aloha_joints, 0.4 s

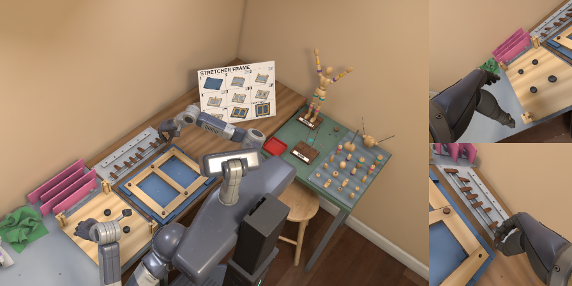R joints 57 69 -74 85 67 -65 1, 581 -272 64, 1 0 -100, 93 37 1, 6, tips 15 35 125, 24 56 126, 6 57 126, -10 41 58, -21 41 52. L joints -99 -66 140 129 76 -112 27, 347 321 203, 0 0 -100, -100 0 0, 96, tips 15 12 123, 21 -106 124, 4 -106 125, -13 -107 122, -28 -104 102. Torso joints 500. Base. Camera -335 659 1571, 37 -54 -76, -76 -64 9
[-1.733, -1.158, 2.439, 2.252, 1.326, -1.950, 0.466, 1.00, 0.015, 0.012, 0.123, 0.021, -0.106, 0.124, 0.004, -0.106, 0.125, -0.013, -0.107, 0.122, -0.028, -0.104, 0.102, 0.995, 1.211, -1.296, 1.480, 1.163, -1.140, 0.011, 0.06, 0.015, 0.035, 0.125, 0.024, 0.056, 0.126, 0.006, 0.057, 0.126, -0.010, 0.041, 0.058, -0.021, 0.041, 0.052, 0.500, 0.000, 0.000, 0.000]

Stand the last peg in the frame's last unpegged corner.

[-1.735, -1.160, 2.438, 2.250, 1.324, -1.950, 0.466, 1.00, 0.015, 0.012, 0.123, 0.021, -0.106, 0.124, 0.004, -0.106, 0.125, -0.013, -0.107, 0.122, -0.028, -0.104, 0.102, 1.136, 1.174, -1.343, 1.656, 1.151, -1.169, 0.047, 0.00, 0.016, 0.046, 0.121, 0.023, 0.050, 0.124, 0.006, 0.051, 0.123, -0.011, 0.042, 0.056, -0.021, 0.042, 0.051, 0.500, 0.000, 0.000, 0.000]
